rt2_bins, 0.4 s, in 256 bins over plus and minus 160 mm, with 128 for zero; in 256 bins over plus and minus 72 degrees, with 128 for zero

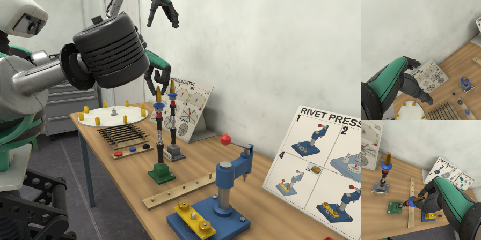R 478 -81 315, -1 1 -100, 96 -29 -1, 3, tips 16 33 124, 16 58 126, 7 45 63, -10 43 56, -22 41 51. L 600 157 533, 0 0 -100, -100 0 0, 96, tips 15 12 123, 21 -106 124, 4 -106 125, -13 -107 122, -28 -104 102. Base. Camera 211 -779 468, 42 85 -32, 90 -45 -1

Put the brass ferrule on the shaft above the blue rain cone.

0 128 127 128 127 127 50 255 128 128 128 128 128 128 128 128 128 128 128 128 128 128 128 128 128 128 128 128 128 0 128 128 128 128 128 128 128 128 128 128 128 128 128 128 128 128 128 128
